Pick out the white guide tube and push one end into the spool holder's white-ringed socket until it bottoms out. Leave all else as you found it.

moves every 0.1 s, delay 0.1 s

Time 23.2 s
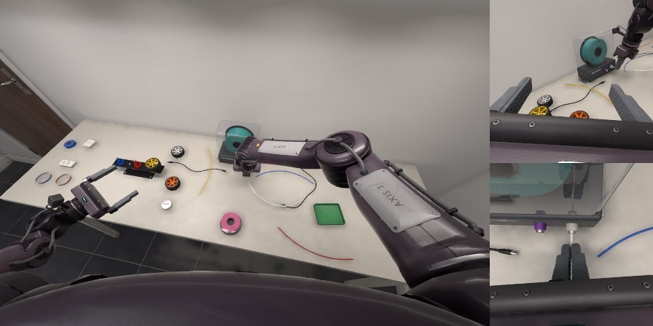C554 R505679371503590543600501491003e550572302 L400633332567507574569529434110e370565233

R503498508
R503498509
R503499508
hold
R502499498
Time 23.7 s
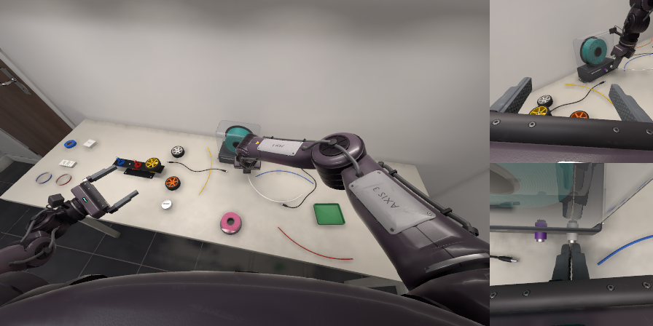C554 R505679374503590543600501491003e549573302 L401633332567507574569529434110e370565233

R501499494
R500499493
R500499493
R500499494
R500499494
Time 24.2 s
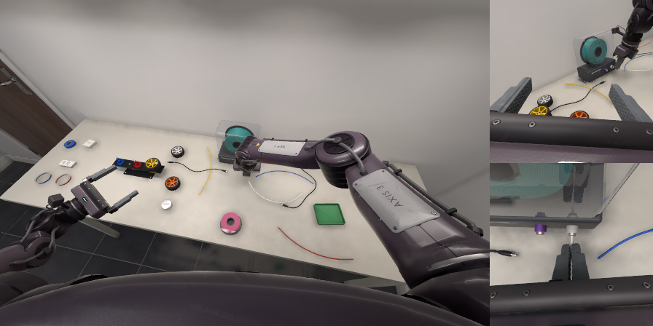C554 R505679371503590544600501491003e551572302 L400633332567507574569529434110e370565232

hold
hold
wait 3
R500500497
hold
hold
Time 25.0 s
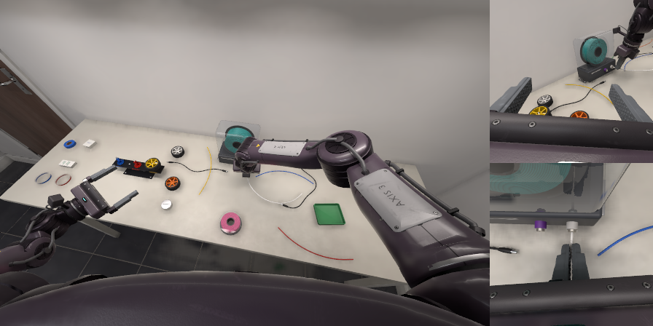C554 R504679370504590544600501491003e551572302 L400633332567507574569529434110e370565232

R501499498
hold
R501499498500500500528
hold
R501499498
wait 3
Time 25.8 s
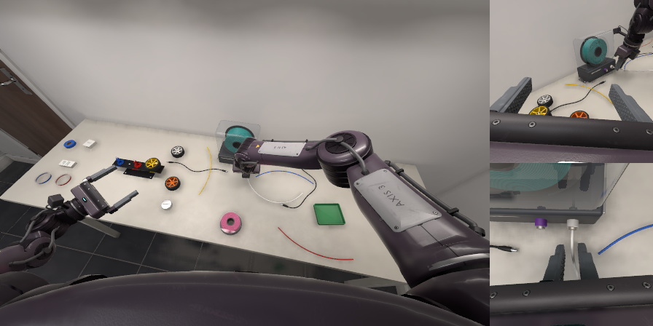C554 R504679369504590544600501491031e552572302 L400633332567507574569529434110e370565232

R501498499
R501494498
R501487496500500500529
R500477491
R498469485e510479505
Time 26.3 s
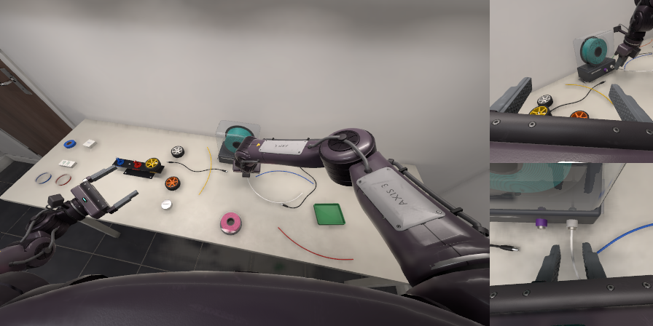C554 R504675368504590544600500491031e555568303 L400633332567507574569529434110e370565232

R497465478e511475505
R496465473
R496467473
R497471476
R498480482
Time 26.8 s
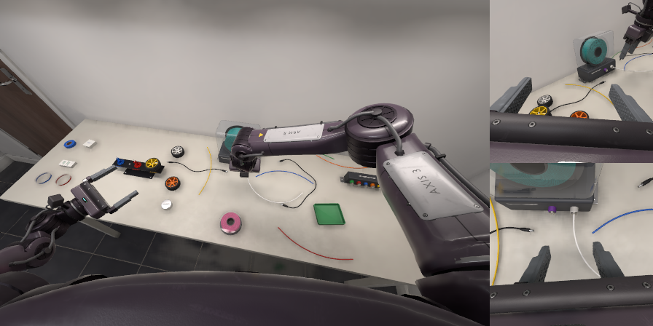C554 R502659357503590544600501491060e561558305 L400633332567507574569529434110e370565232

R498488489
R500494495
R501498498
hold
hold
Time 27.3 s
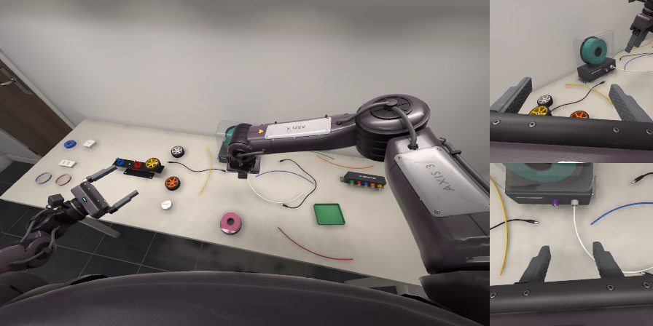C554 R501653352504590544600501491060e562555305 L400633332567507574569529434110e370565232

hold
hold
hold
hold
hold
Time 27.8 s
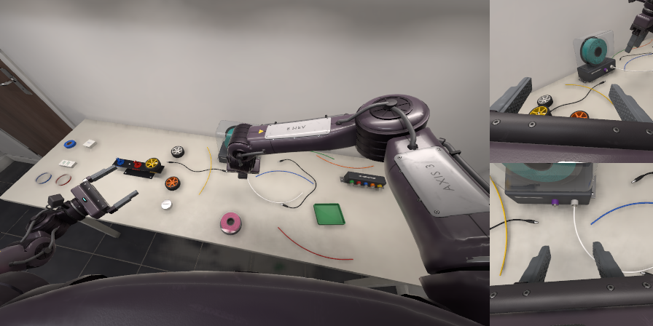C554 R501653352504590544600500491060e562555305 L400633332567507574569529434110e370565232

hold
hold
hold
hold
hold
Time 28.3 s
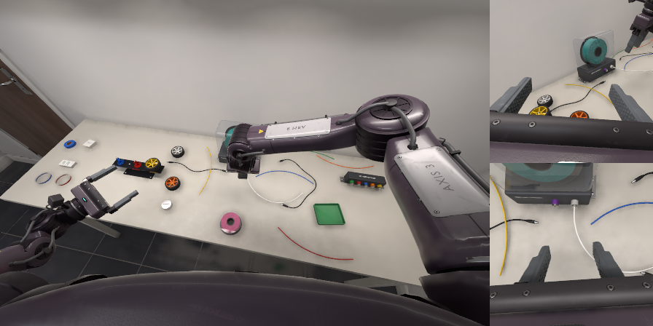C554 R501653352504590544600500491060e562555305 L400633332567507574569529434110e370565232

done
